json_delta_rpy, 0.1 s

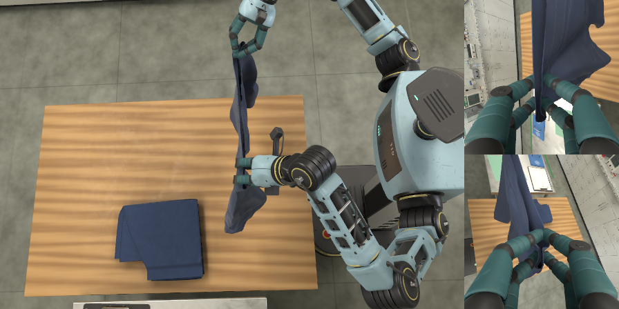R 513 -181 1466, 45 56 -70, 89 -27 36, 0, tips 19 -3 130, 19 6 133, -19 5 133, -19 -7 133. L 515 127 1452, 60 -18 -78, -80 0 -61, 0, tips 20 7 132, 19 -8 133, -19 -10 133, -19 5 132. Base. Camera 499 382 2420, 4 -30 -95, -100 2 -5

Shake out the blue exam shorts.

{}
